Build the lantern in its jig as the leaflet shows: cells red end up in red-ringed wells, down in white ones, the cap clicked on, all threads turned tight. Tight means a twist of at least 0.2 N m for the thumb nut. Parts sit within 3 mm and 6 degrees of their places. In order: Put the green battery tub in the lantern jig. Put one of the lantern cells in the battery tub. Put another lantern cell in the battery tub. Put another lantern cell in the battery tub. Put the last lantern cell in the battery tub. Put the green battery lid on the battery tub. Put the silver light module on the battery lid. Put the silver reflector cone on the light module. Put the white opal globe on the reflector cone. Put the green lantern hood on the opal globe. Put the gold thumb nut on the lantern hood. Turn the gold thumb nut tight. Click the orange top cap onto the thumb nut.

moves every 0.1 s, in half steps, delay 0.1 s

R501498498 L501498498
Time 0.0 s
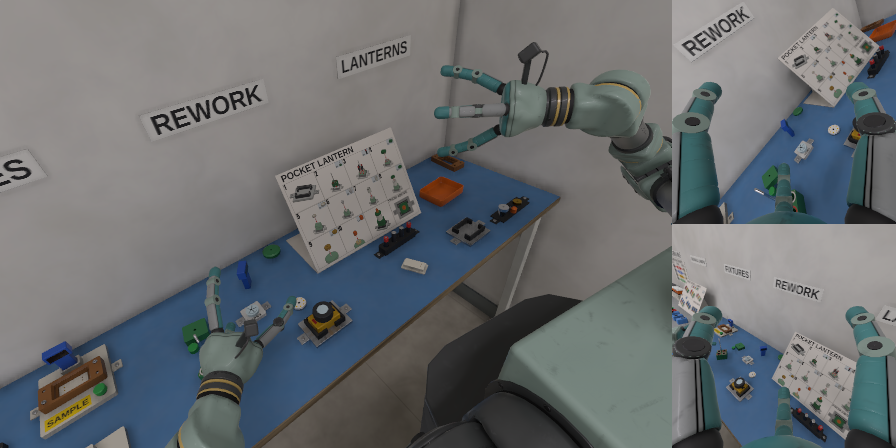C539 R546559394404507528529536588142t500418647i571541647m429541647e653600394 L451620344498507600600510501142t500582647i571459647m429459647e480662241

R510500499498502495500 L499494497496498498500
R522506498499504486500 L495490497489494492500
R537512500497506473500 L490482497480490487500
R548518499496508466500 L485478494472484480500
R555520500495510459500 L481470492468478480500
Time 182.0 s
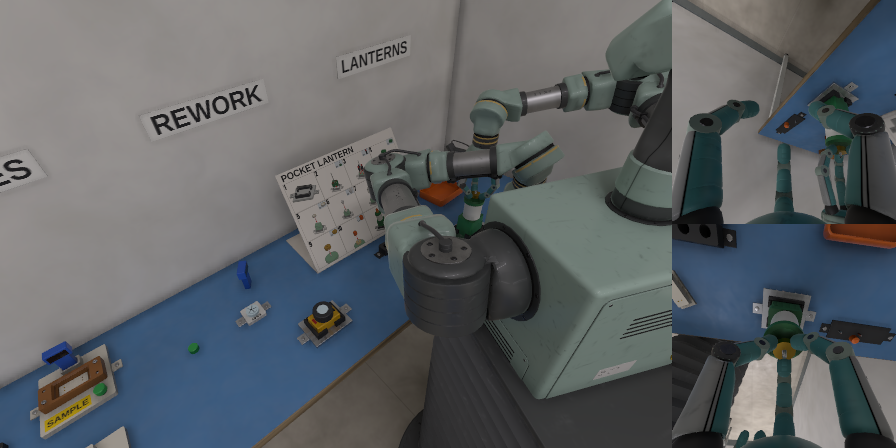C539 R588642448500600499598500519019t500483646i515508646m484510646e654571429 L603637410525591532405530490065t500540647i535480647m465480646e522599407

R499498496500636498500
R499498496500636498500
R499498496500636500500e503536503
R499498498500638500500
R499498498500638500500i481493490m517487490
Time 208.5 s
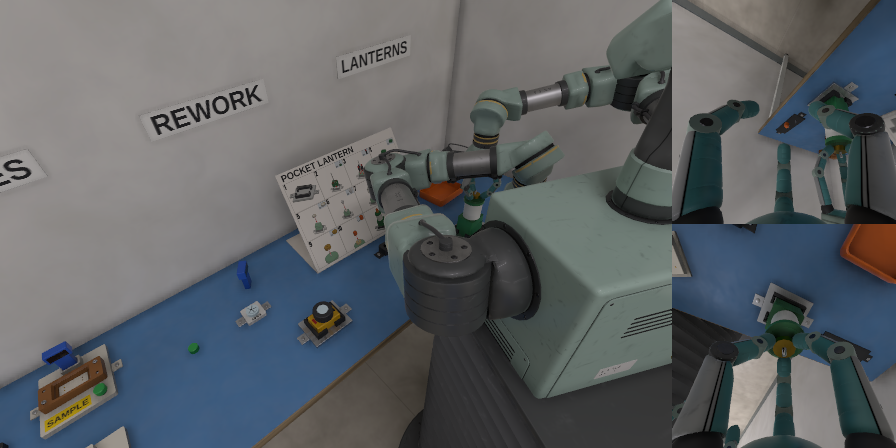C539 R588642448500600500584500554023t500480647i517510648m483510647e654568429 L603637410525591532405530490065t500540647i535480647m465480646e522599407

Rt500511495i487492493m511493494
Rt500520491i476486486m521488487
Rt500521490i476487485m521488486
R499496498500512500500t500519491
R499496498500532500500
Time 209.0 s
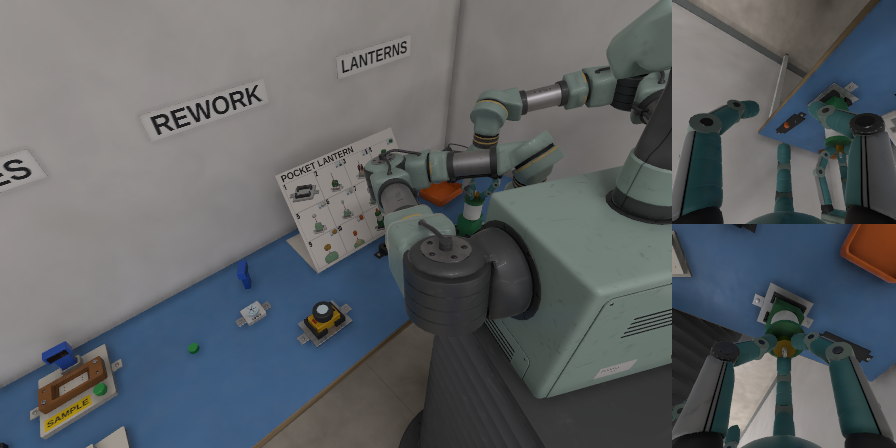C539 R588642448500600500584500554020t500482646i516509647m485509647e654568429 L603637410525591532405530490065t500540647i535480647m465480646e522599407

R499496498500550500500i477487486
R499496498500560500500
R499496498500564500500
R499496498500564500500i475490486m519485487
R499496498500564498500
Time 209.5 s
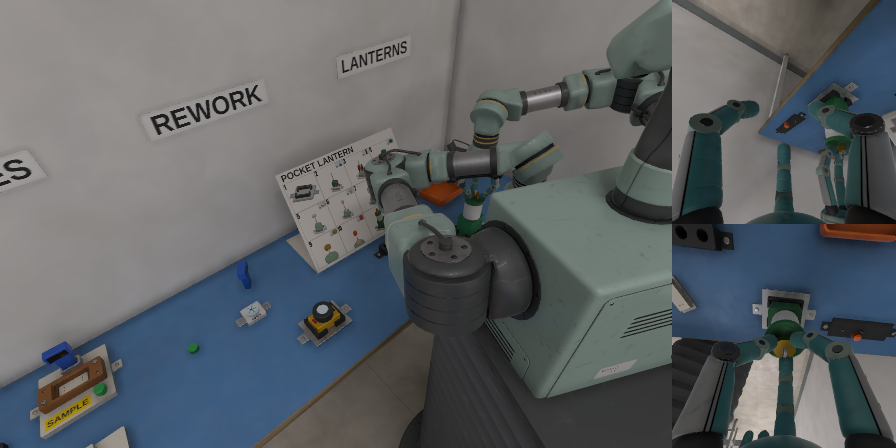C539 R588642448500600499598500520019t500483646i517507647m486511646e654569429 L603637410525591532405530490065t500540647i535480647m465480646e522599407

R499496496500564498500i474492486m518484487e500518502
R499496496500564498500i473491484m519483485
R499496496500564500500t500521489i470490482m522481483
R499496498500558500500t500523487i468488479m525480480
R499496498500544500500t500524487i466488478m526479479
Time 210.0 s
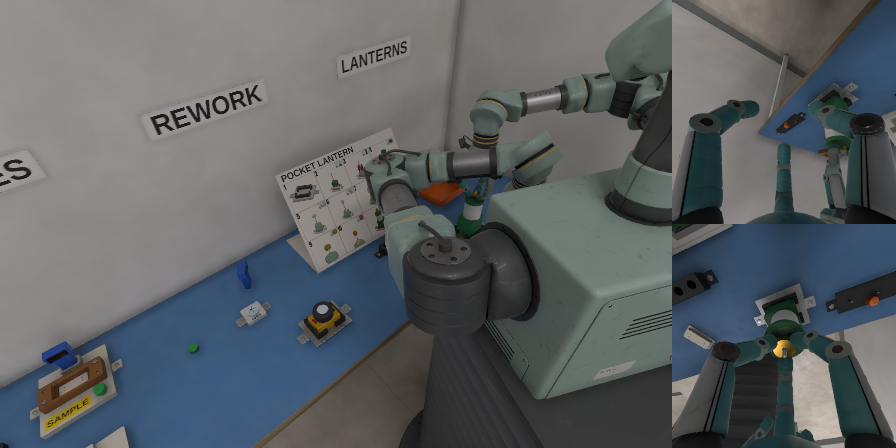C539 R588642448500600499597500474019t500483646i517507647m486510646e655572429 L603637410525591532405530490065t500540647i535480647m465480646e522599407

R499496498500532500500
R499496498502524500500
R499496498502522500500
R499496496500522498500i466489478m526478478
R499496496500522498500
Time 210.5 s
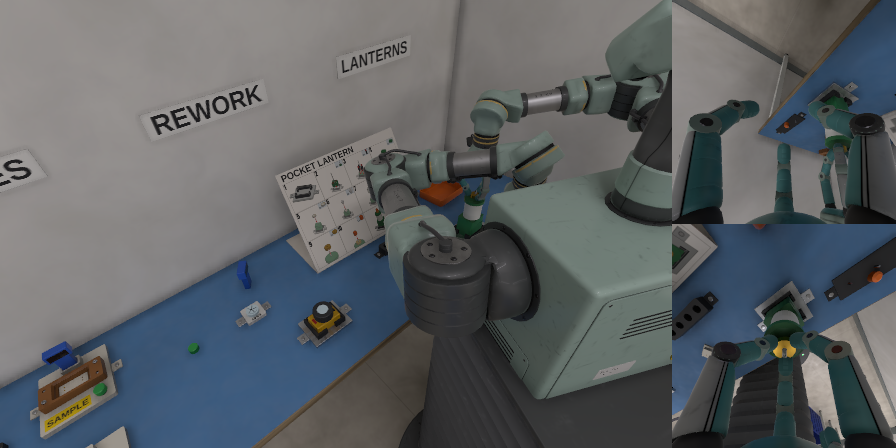C539 R588642448500600500588500453018t500483646i516507646m486511646e655573429 L603637410525591532405530490065t500540647i535480647m465480646e522599407

R499496498500522498500
R499496498500522500500t501523487i466490478m525477478
R499496498500522500500
R499496496500522500500
R499496496500522500500t501523487i465491478m525477478
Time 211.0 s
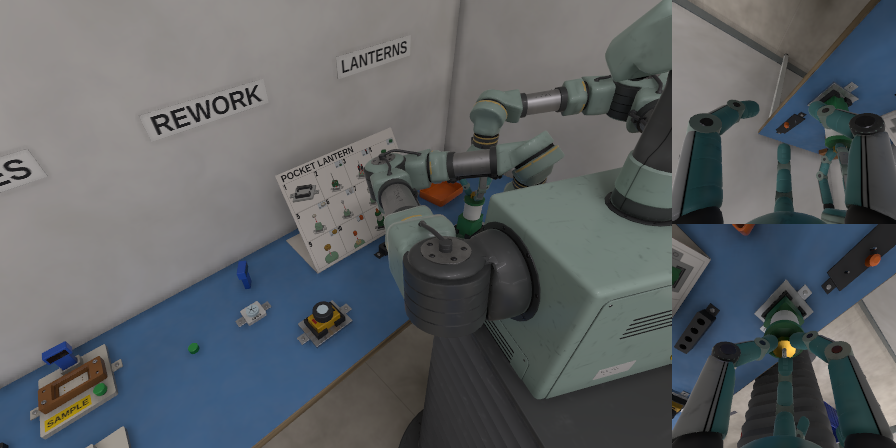C539 R588642448500600500580500440018t500483646i516507646m486510646e655574429 L603637410525591532405530490065t500540647i535480647m465480646e522599407

R499496496500524500500
R499496498500496500500
hold
hold
hold
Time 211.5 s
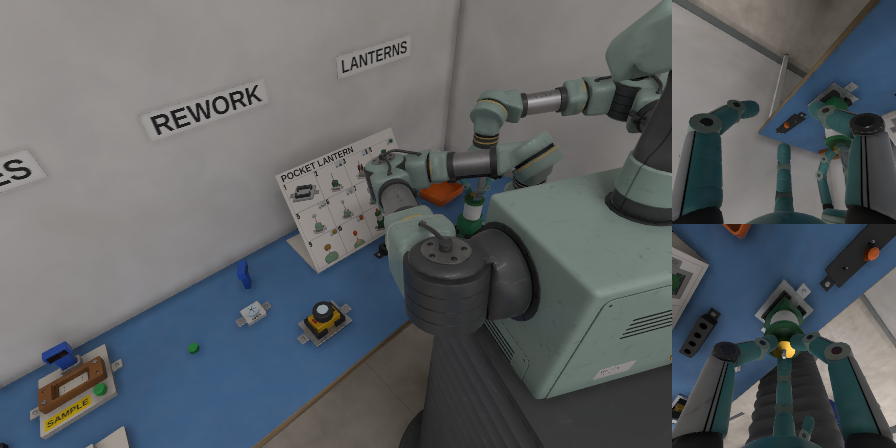C539 R588642449500600499579500438018t500483646i514508646m484509647e655574429 L603637410525591532405530490065t500540647i535480647m465480646e522599407

hold
Rt501516492i479491488m520485487
R499498496500500500500t500504499i494498498m505496498
Rt500499500i501501500m499500500
Rt500498500i501502500m498501500
R499498498t500497499i502502499m497501499
Rt500495499i504503499m495502499
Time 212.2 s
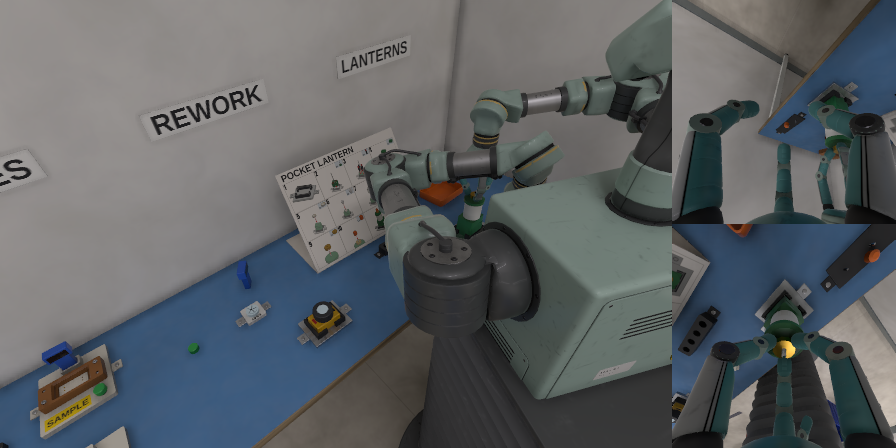C539 R588642448500600499579500439023t500481647i517509647m482511647e655574429 L603637410525591532405530490065t500540647i535480647m465480646e522599407

Rt500491500i508505500m493503500
Rt500493500i507505500m495503500
Ri504503500
Rt500499500i501501500
hold
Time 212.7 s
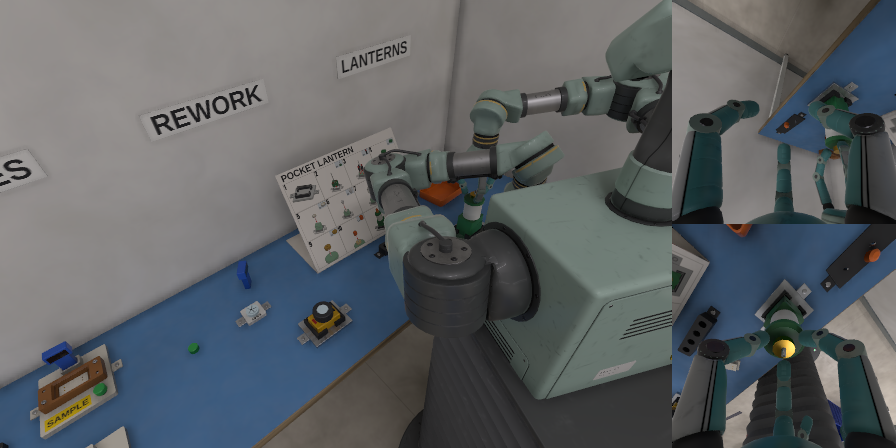C539 R588642448500600499579500438040t500472646i524514647m476514646e655574429 L603637410525591532405530490065t500540647i535480647m465480646e522599407

hold
Rt500501500i498499500m502499500
Rt500506498i492495497m508495497
Rt500502500i497498499m503498499
Rt500506498i492495497m507496497
Rt500497502i504502502m496502502
Rt500497501
hold
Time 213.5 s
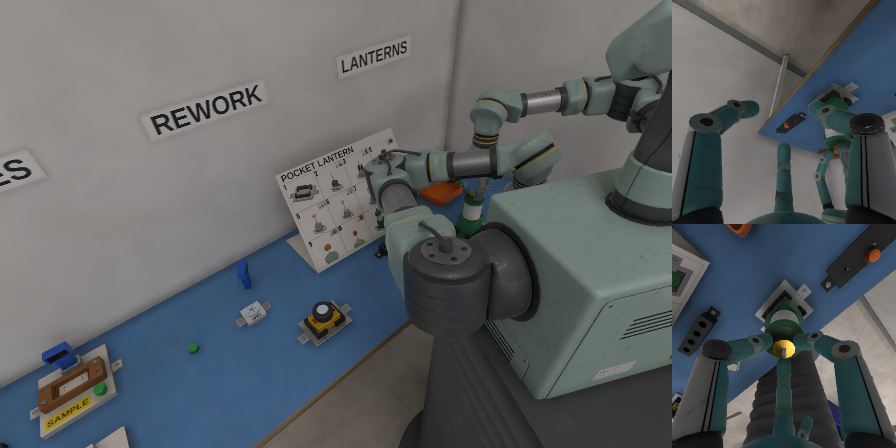C539 R588642448500600499579500438027t500477645i518510645m482511644e655574429 L603637410525591532405530490065t500540647i535480647m465480646e522599407

hold
hold
Rt500504500i496498500m504498500
Rt500505500i495497500
Rm505498500
Rt500505500i495497500m505497500
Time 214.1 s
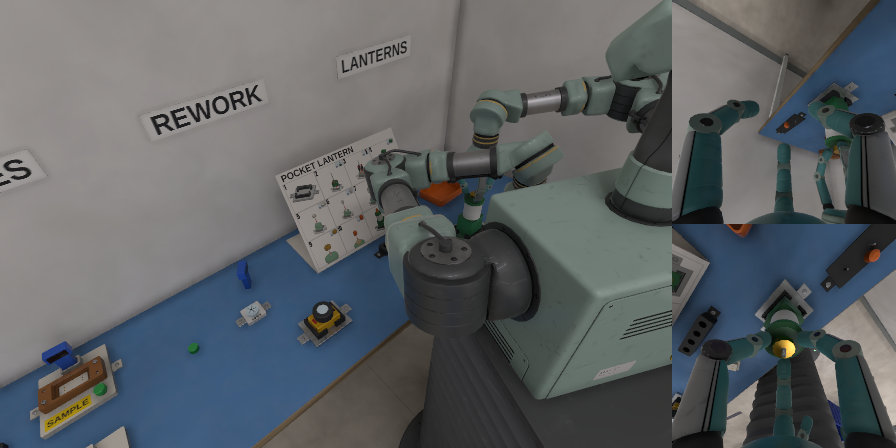C539 R588642448500600499579500438032t500476646i521512647m479512647e655574429 L603637410525591532405530490065t500540647i535480647m465480646e522599407

Rt500505500i495497500m504497500
Rt500505500i495497500m505497500
Rt500501500i498499499m501499499
Rt500509496i487493493m513493493
Rt500518490i476487484m523487485
Rt500524486i470483477m530483478
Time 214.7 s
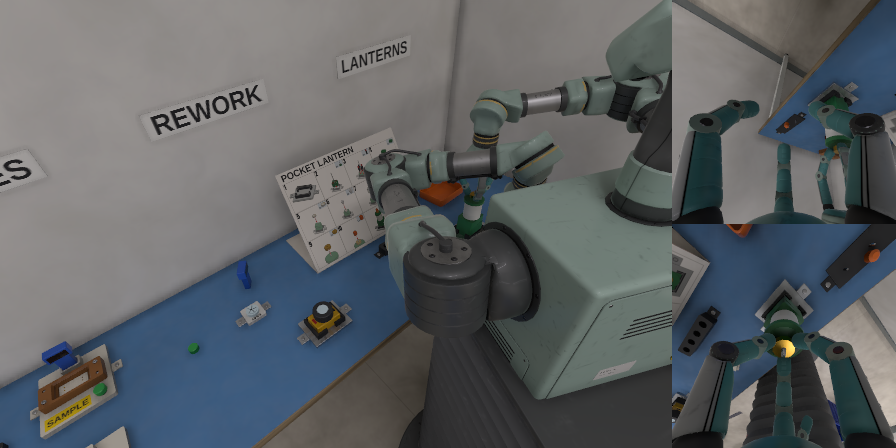C539 R588642448500600499579500438022t500481647i517509647m484509647e655574429 L603637410525591532405530490065t500540647i535480647m465480646e522599407

Rt500517491i477487485m523487485
R499494496500512500500t500515493i479489488m521488487
R499494496500524500500
R499496498502534499500i479490488
R499496498502538499500
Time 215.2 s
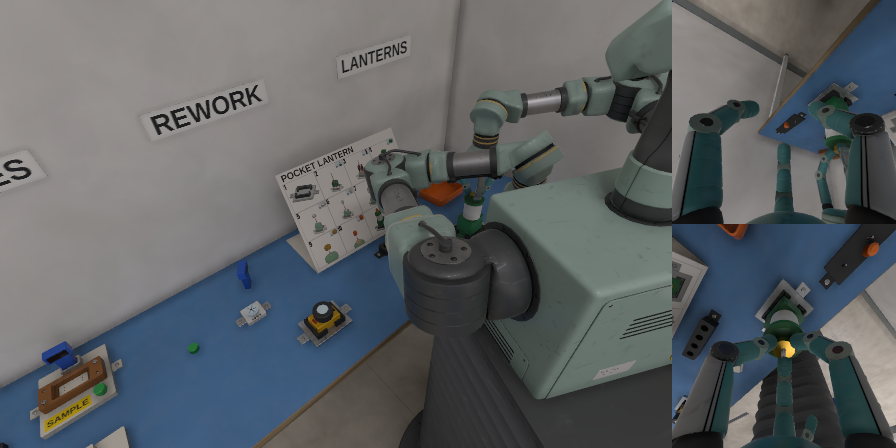C539 R588642448500600499574500432019t500482646i516507646m485510646e655574429 L603637410525591532405530490065t500540647i535480647m465480646e522599407

R499496498500538500500t500517491i474490485m523484485
R499496498500538500500t500519489i471489482m524482482
R500496498500538500500t500522488i467489479m525480480
R500496498500538500500m524479480
R499496498500532500500i466491478m523478480
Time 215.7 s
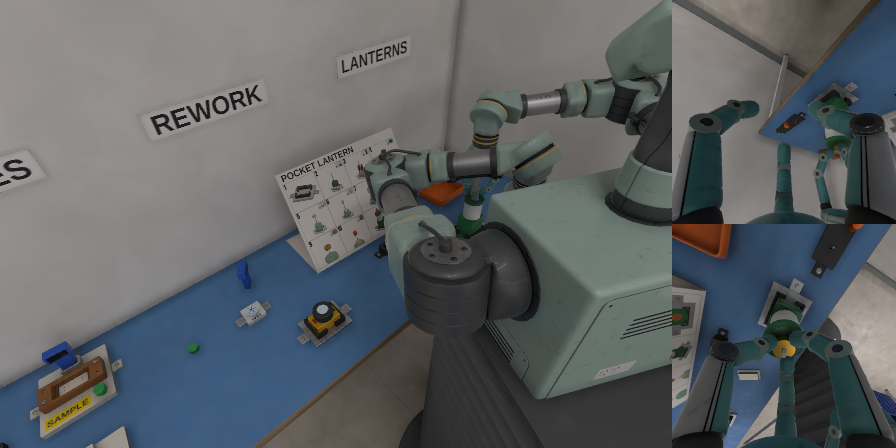C539 R588642449500600500553500415019t500483646i518505646m488512645e655576429 L603637410525591532405530490065t500540647i535480647m465480646e522599407

R499496498500524500500m522477481
R499496498500518500500
R499496496500514500500m520475481
R499496496500514500500
R499496496500514500500
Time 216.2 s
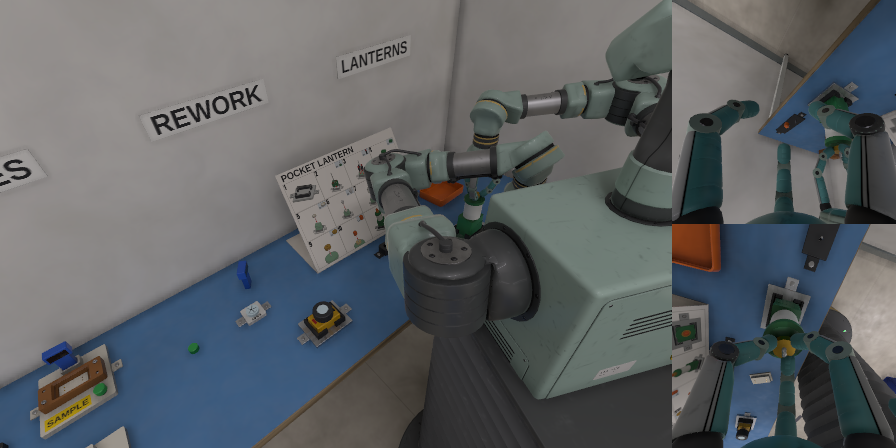C539 R588642449500600500540500408019t500482646i516508646m489512645e655577429 L603637410525591532405530490065t500540647i535480647m465480646e522599407

R499496498500514500500
R499496498500514498500t501522487i468489479m520474481
R499496498500500500500
hold
hold
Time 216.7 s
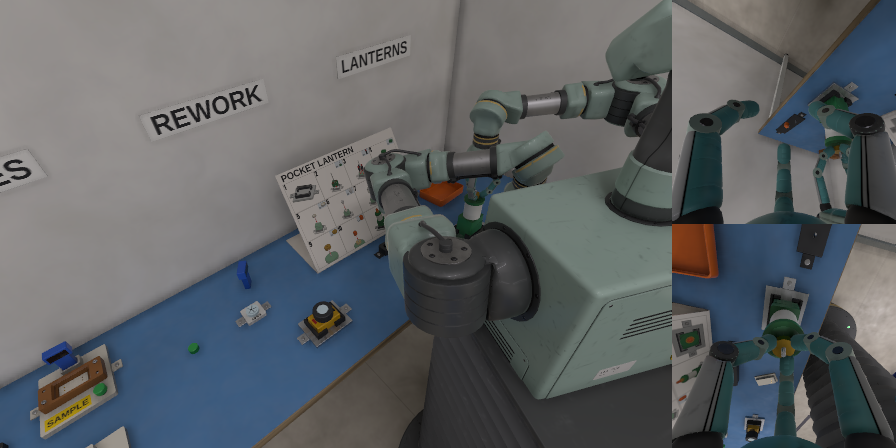C539 R588642448500600500534500406018t500482646i515509646m488511645e655577430 L603637410525591532405530490065t500540647i535480647m465480646e522599407

Rt501523487m519474481
hold
Rt501521488i473488482m521478482
Rt500510496i487494494m510491494
R499498498500500500500t500499500i501500500m500501500
Rt500498500i501501500m498501500
Rt500497500i502502500m497501500
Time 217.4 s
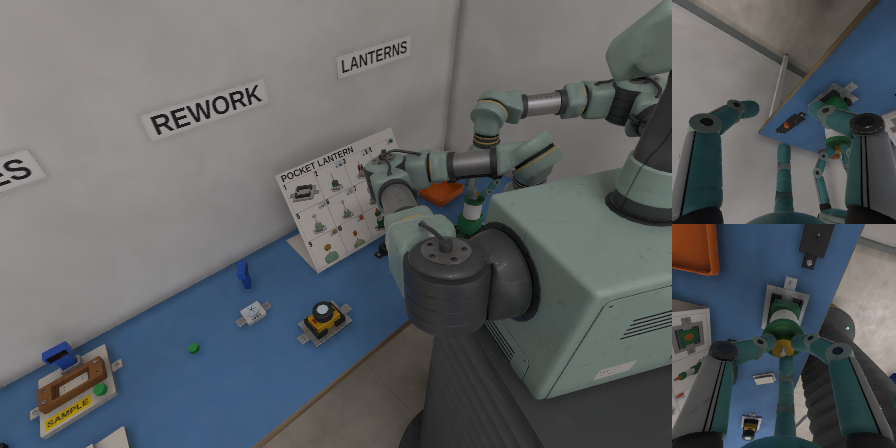C539 R588642448500600500536500407020t500480646i515510646m487511646e656577429 L603637410525591532405530490065t500540647i535480647m465480646e522599407

R499498498500502500500t500497500i502502500m497501500
Rt500493500i508504500m491502500
Rt500495500m490502500
Rt500496500
Ri503501500m496500500
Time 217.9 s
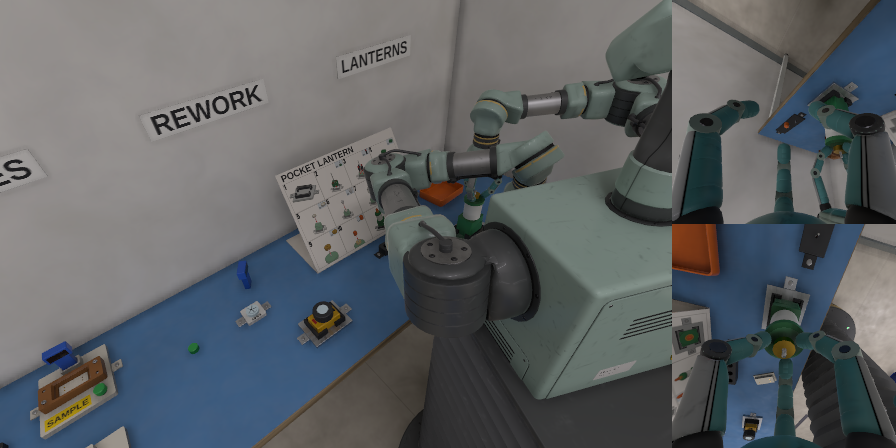C539 R588642449500600499535500406035t500473646i521513646m479514646e656577429 L603637410525591532405530490065t500540647i535480647m465480646e522599407

hold
R501490496t500497500i503501500m498501500
R502466499500498500500
R512444503500492500500
R532440514500480500500
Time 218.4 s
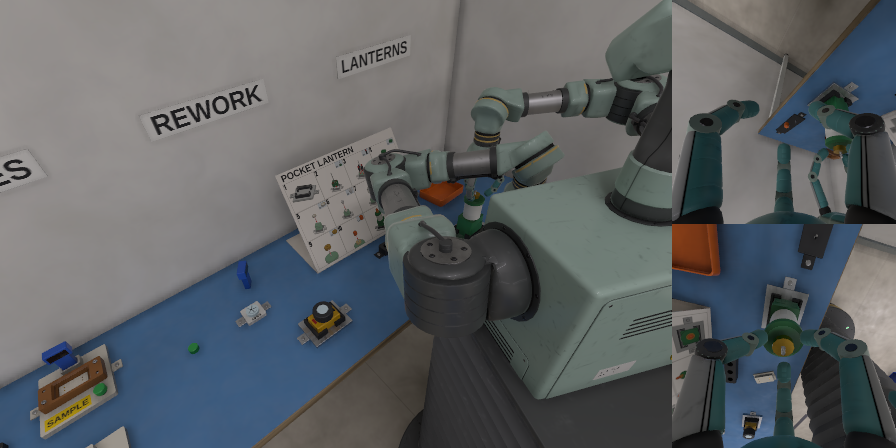C539 R589640449500600499536500407044t500470646i526515646m474515646e656576429 L603637410525591532405530490065t500540647i535480647m465480646e522599407

R552458523500470500500
R570488532500460498500
R582514537500454498500
R586528542502450500500
R586534542502450500500
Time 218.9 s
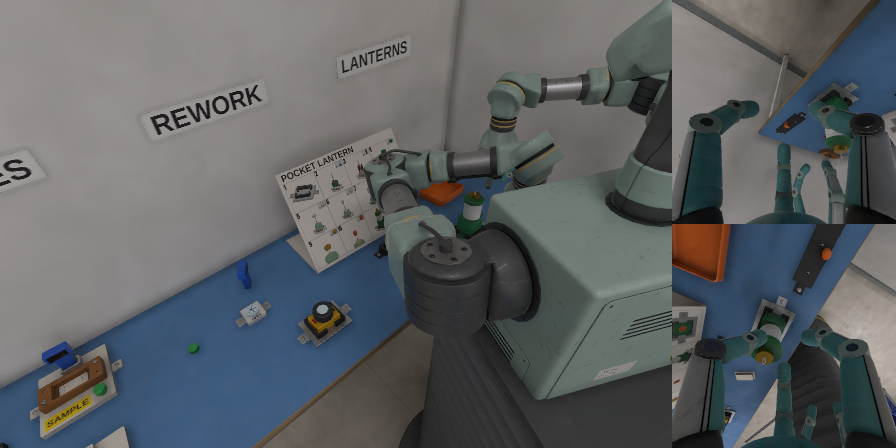C539 R601635455500600499558499418045t500469646i526515647m474516646e664571427 L603637409525591532405530490065t500540647i535480647m465480646e522599407

R587536540502450500500
R585538540500450498500
R587542540500450498500
R583554539500452498500
R576578535502456500500
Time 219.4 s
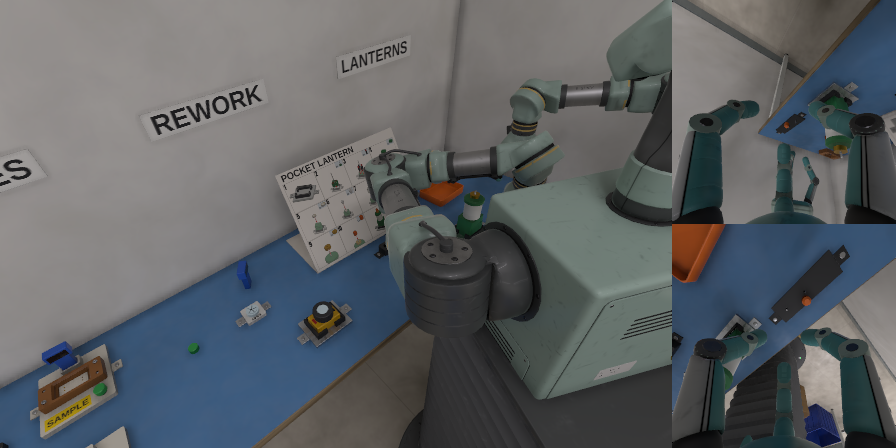C539 R620644464500600500583500444045t500469646i526515647m474516646e675574423 L603637409525591532405530490065t500540647i535480647m465480646e522599407

R561598528500464500500
R541602518500476500500
R521586507
R506554501
R499526498
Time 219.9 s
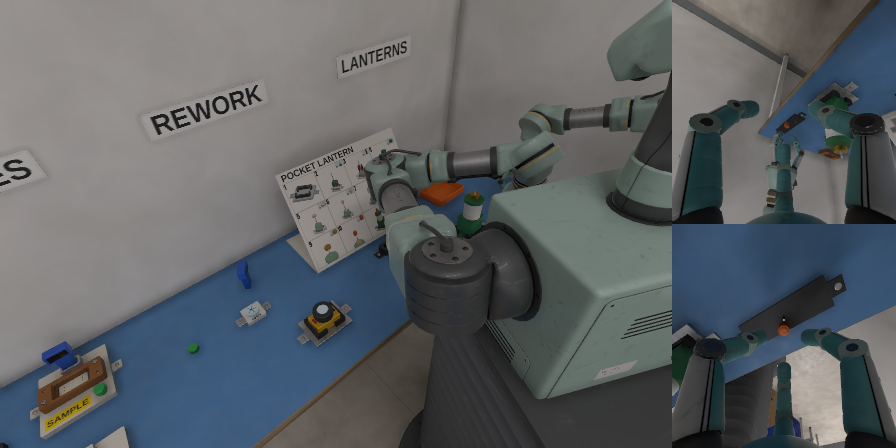C539 R630663469500600499593500462045t500469646i526515647m474516646e679584421 L603637410525591532405530490065t500540647i535480647m465480646e522599407

hold
R499500498502500500500
hold
hold
hold
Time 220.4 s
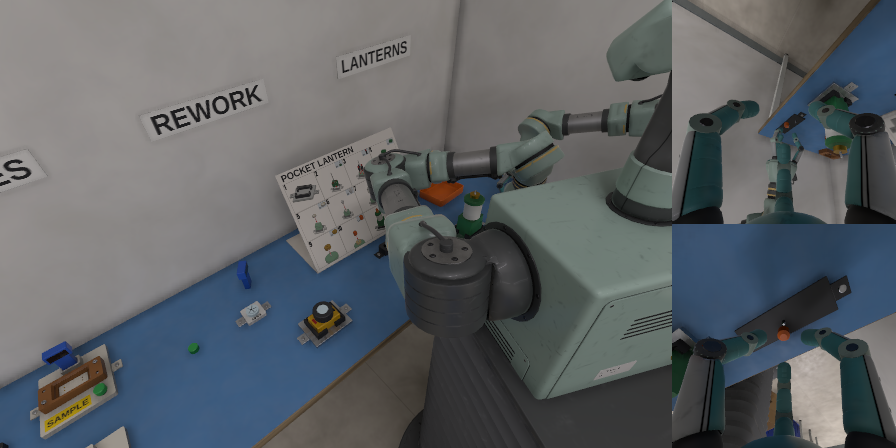C539 R630666469500600500593500462045t500469646i526515647m474516646e679586421 L603637410525591532405530490065t500540647i535480647m465480646e522599407

R499508498t500501500i499499500
R499518498t500504500i496498500m503498500
R499528498
R499528498t500504500i496498500
R499526498t500504500i496497500m503498500
R499522498t500504500i496497500m503498500
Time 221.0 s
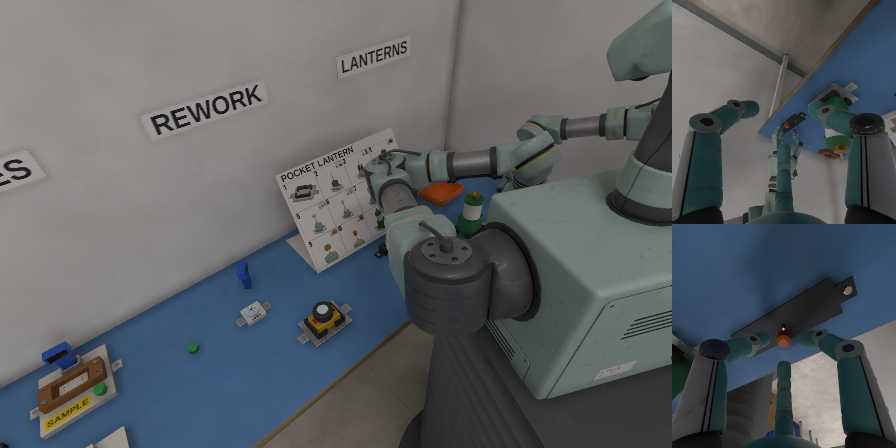C539 R630670469500600500593500462037t500474646i522513647m476514646e678589422 L603637410525591532405530490065t500540647i535480647m465480646e522599407

R499518498t500504500i496497500
R499512498t500504500i496498500m503498500
R499506498500498498500t500504500i496498500m503498500
Rt500504500i496498500
Rt500504500i496498500m503498500
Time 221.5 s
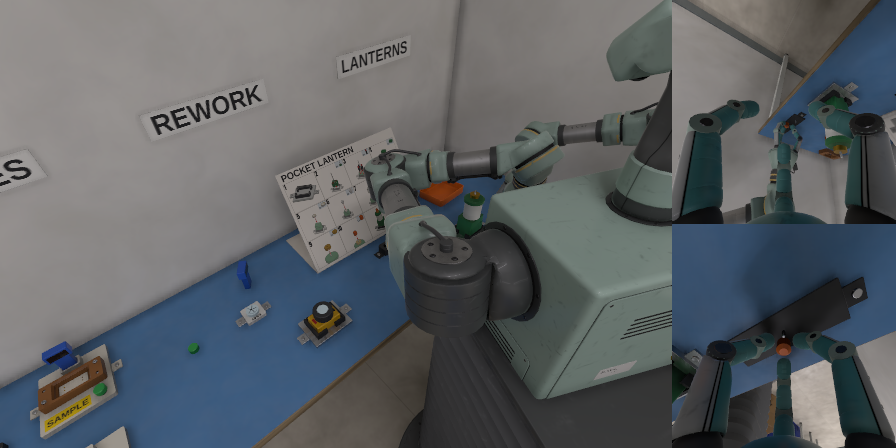C539 R630674469500600500593500462026t500480646i517510647m480511646e677591422 L603637410525591532405530490065t500540647i535480647m465480646e522599407

Rt500504501i496498500m503498501
Rt500504501i496498500m503498501
Rt500505500i495497500m504498500
Rt500506500i495497500m505497500
Rt500502499i498499499m502499499
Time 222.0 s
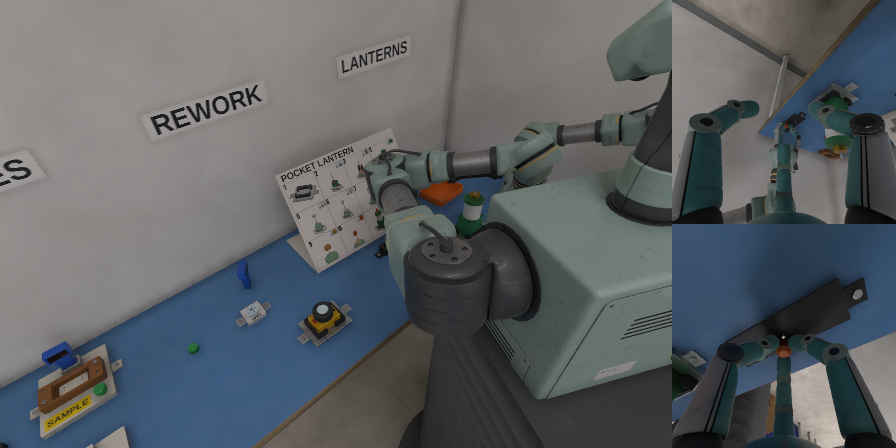C539 R630674469501600500593499463016t500485647i512507647m484509647e677591422 L603637410525591532405530490065t500540647i535480647m465480646e522599407

Rt500511494i487492491m514492492
R499494496t500520487i475486481m525485482
R497474495t500526483i469482474m532482475
R491450494
R469424484
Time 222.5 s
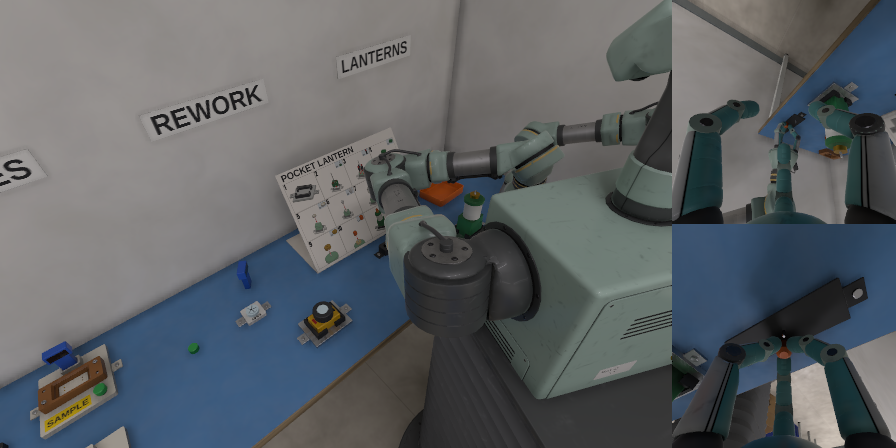C539 R630673469501600500593499463011t500488646i510506646m485509646e677590422 L603637410525591532405530490065t500540647i535480647m465480646e522599407

R445410472t500524485i471483476
R425404461m531481476
R414406456
R410406455
R408408455
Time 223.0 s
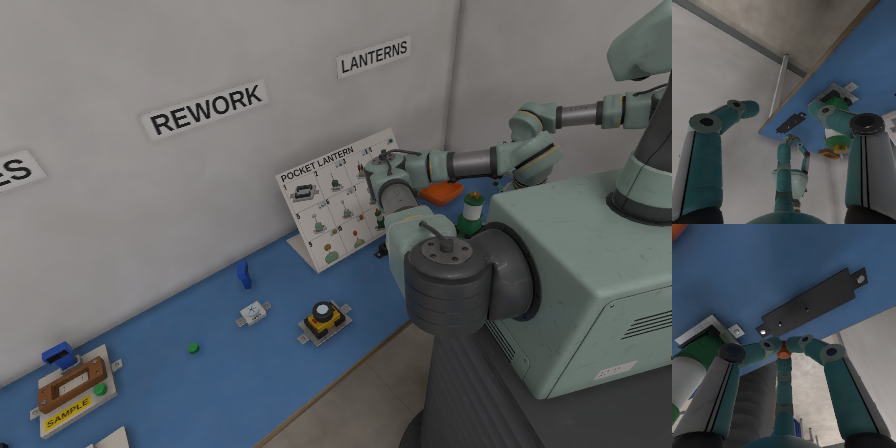C539 R619656464500600501593500463011t500488646i510505646m486509646e675581423 L603637409525591532405530490065t500540647i535480647m465480646e522599407

R408408455
R408408455
R410408455i470485476
R414412456
R423432460
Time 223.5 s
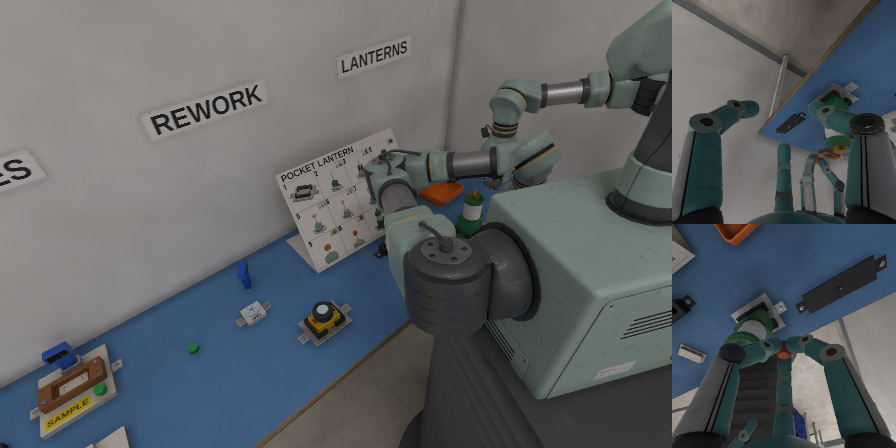C539 R600638455501600500593500463011t500488646i510505646m486509646e664570426 L603637410525591532405530490065t500540647i535480647m465480646e522599407

R438456466
R458494477
R477524486
R491532494
R497522497
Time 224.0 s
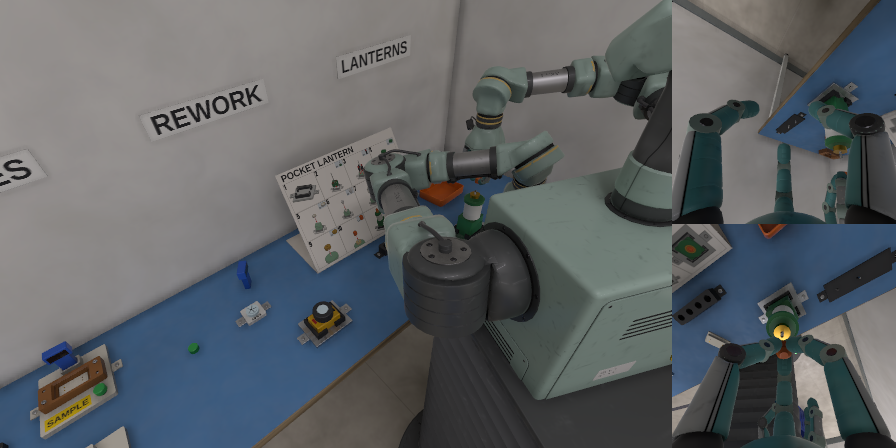C539 R588631449501600500593499463011t500488646i510506646m486509646e655566428 L603637409525591532405530490065t500540647i535480647m465480646e522599407

Rt500523485i470485476m530480475
hold
hold
R499498498
hold
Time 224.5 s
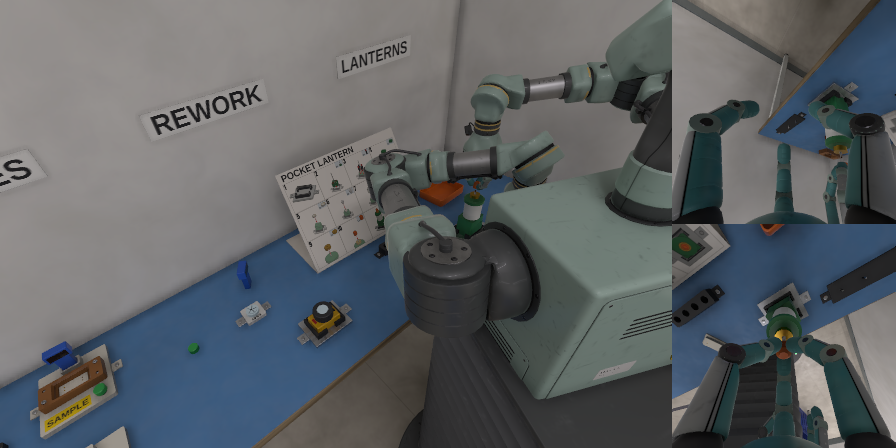C539 R588634449501600500593499463011t500488646i510506646m485509646e654568428 L603637409525591532405530490065t500540647i535480647m465480646e522599407

hold
R499500498
R499504498498500500500
R499510498496500501500
R499512498
R499512498
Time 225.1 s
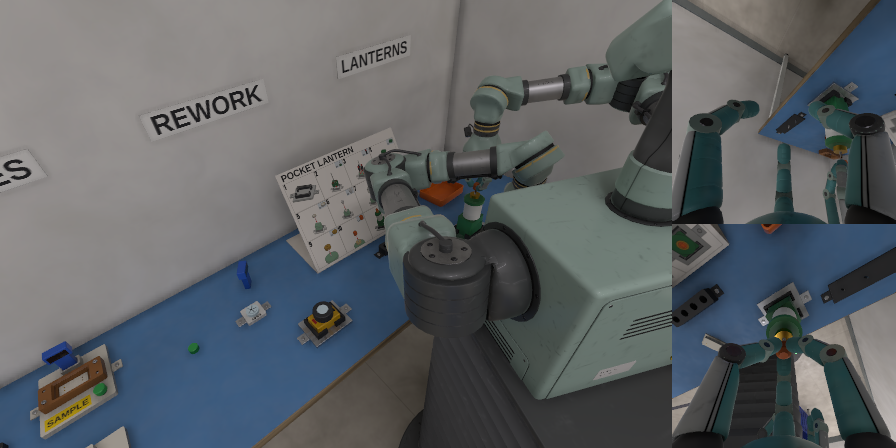C539 R588635449500600499593499463011t500488646i510506646m485509646e654568429 L603637410525591532405530490065t500540647i535480647m465480646e522599407

R499512498
R499512498
R499512498
R499508498
hold
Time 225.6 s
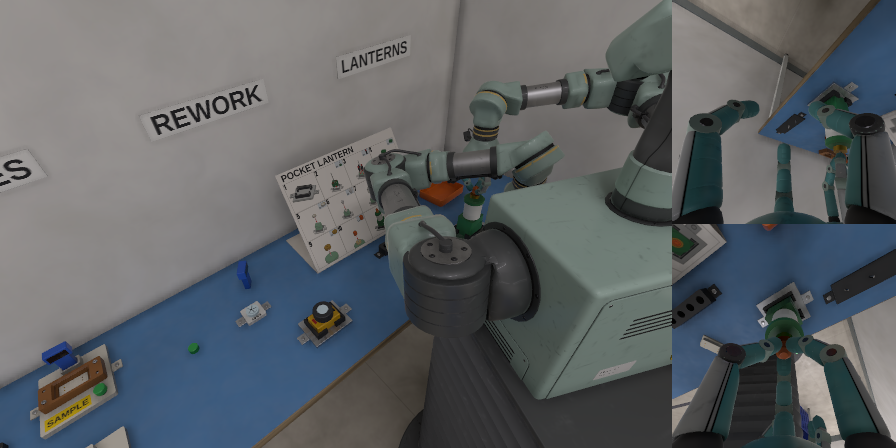C539 R588638449500600498593499463010t500488646i510506646m485509646e654570429 L603637410525591532405530490065t500540647i535480647m465480646e522599407

R499498498
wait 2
R499498498
Ri470486476
hold
R499500498
R499504498
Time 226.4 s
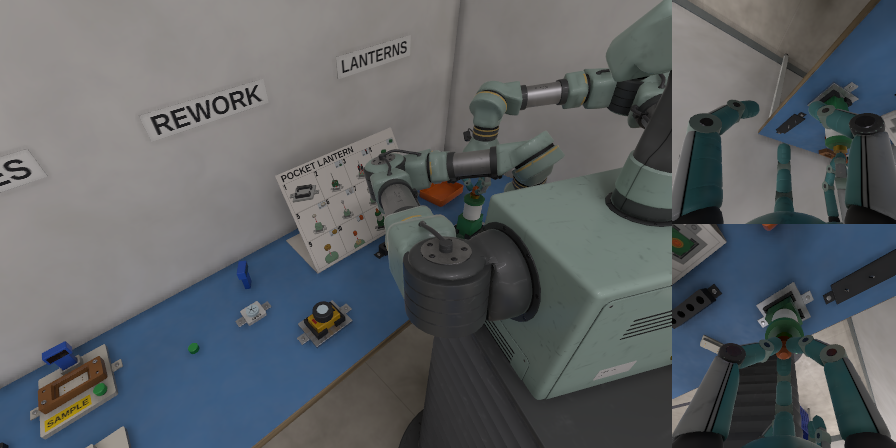C539 R588638449500600498593499463010t500489646i509506646m485509646e654570429 L603637410525591532405530490065t500540647i535480647m465480646e522599407

R499508498
R499510498
hold
R499510498
R499508498
hold
Rt499522486i471486477m531480475
R499498498
hold
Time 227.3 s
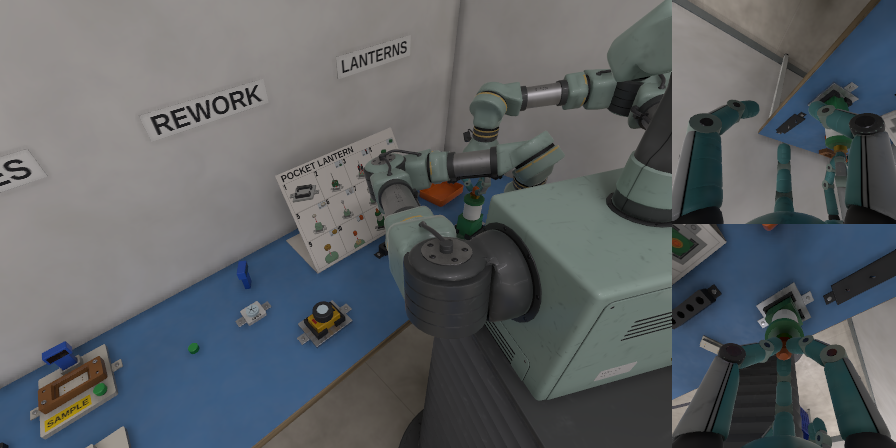C539 R588639450500600498593499463010t500489645i509506645m485509646e654571429 L603637409525591532405530490065t500540647i535480647m465480646e522599407

hold
hold
R499496498
hold
R499498498
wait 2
R499504498t500512494i484492490m518489490
R499508498500498500500t500499500i499500500m501500500
Rt500498500i501501500m499501500
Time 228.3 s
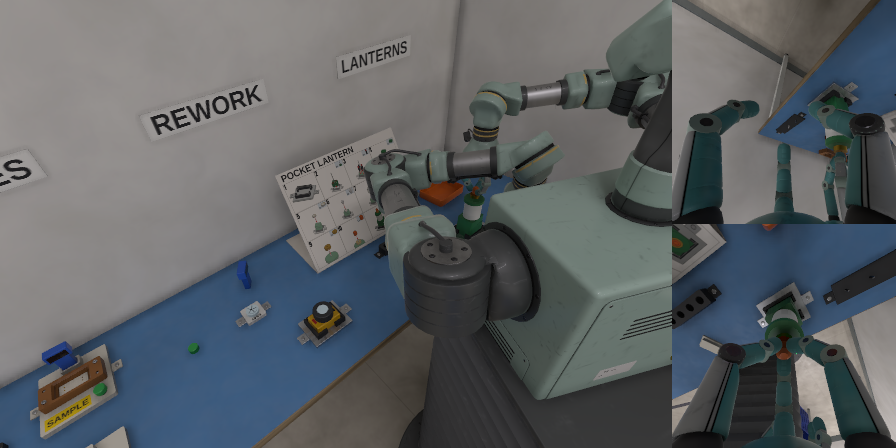C539 R588638450500600498593499463011t500488646i510507646m485509646e654571429 L603637409525591532405530490065t500540647i535480647m465480646e522599407

Rt500497500i502501500m498501500
R499508498t500497500i503502500m497501500
Rt500493500i507504500m495502500
Rm495503500
Rt500495501i506502501m498502500
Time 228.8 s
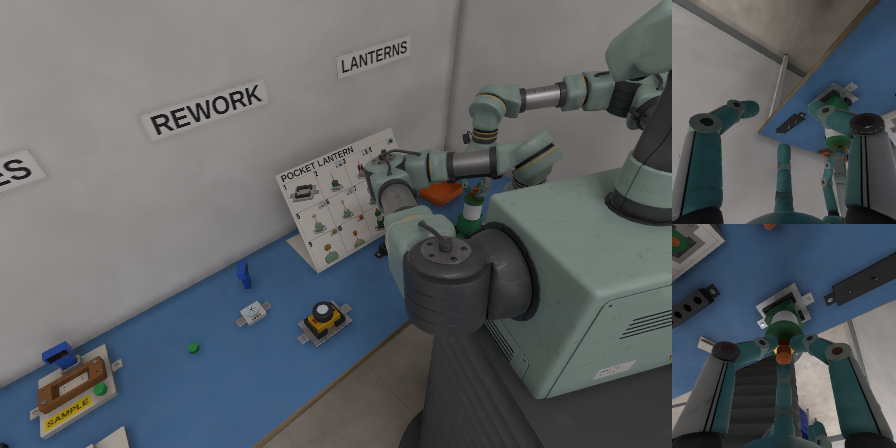C539 R588640450500600498593499464023t500482646i515510646m480511646e654572429 L603637410525591532405530490065t500540647i535480647m465480646e522599407

Rt500497501i503501501m501500500
R499492498m502499500
R501474496
R503452495502500500500i501500500m501499500
R514422487508500502500
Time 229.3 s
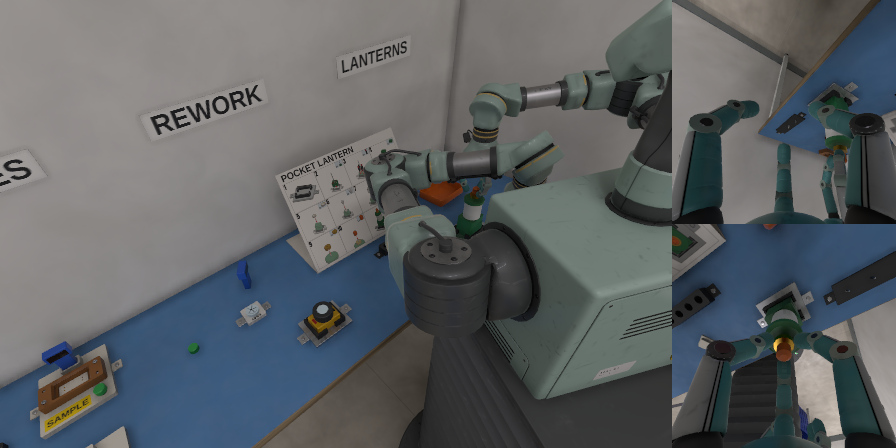C539 R588638450500600498593499464029t500478647i519511647m480512646e654571429 L603637410525591532405530490065t500540647i535480647m465480646e522599407

R526402478516500502500
R546396464526500504500
R561400453533500508500
R571410446537500509500
R576416443539500510500
